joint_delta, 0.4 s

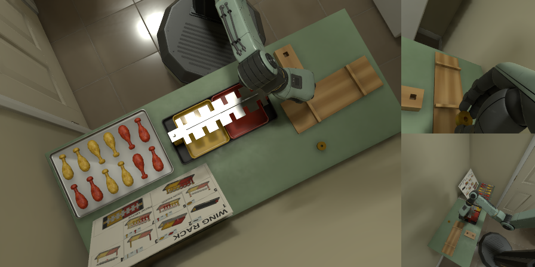R joints -32 13 102 36 -101 -64, 416 350 1037, 1 0 -100, -28 96 -1, 21, tips 20 36 149, 30 77 150, 8 76 150, -13 51 68. Torso joints 833. Base. Camera 720 199 2028, -11 -5 -99, -31 95 -1

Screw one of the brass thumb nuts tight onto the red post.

R558498505536423408485t500511497i499495499m500494498r500500500 B500500500
